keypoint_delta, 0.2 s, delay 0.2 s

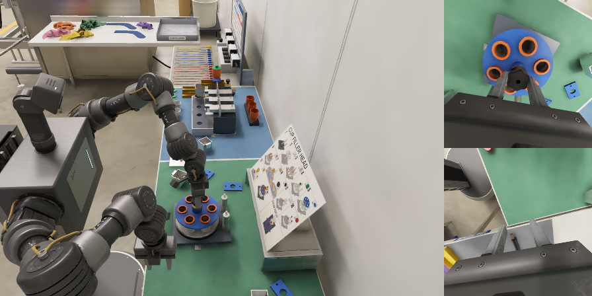R -163 851 468, 0 100 0, 100 0 3, 48. L -71 919 779, 0 100 0, -22 0 98, 40. Base. Camera 1869, 2 64 77, 100 -3 0

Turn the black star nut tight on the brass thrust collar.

R500500500 L500500499496500512502500488 B500500500
